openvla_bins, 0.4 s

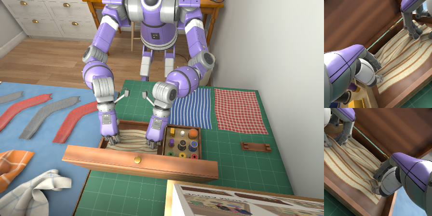R -191 122 645, 0 60 80, 8 80 -60, 18, tips 15 30 124, 23 63 126, 6 63 125, -10 40 66. L -34 137 635, 0 60 80, 30 -76 57, 7, tips 15 -37 123, 23 -60 125, 6 -59 124, -10 -41 59. Base. Camera 1379, 0 -59 -81

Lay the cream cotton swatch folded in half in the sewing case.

128 128 128 128 128 128 49 128 128 128 128 128 128 128 128 128 128 128 128 128 126 124 128 128 128 24 128 128 128 128 128 128 128 128 128 128 129 129 128 128 128
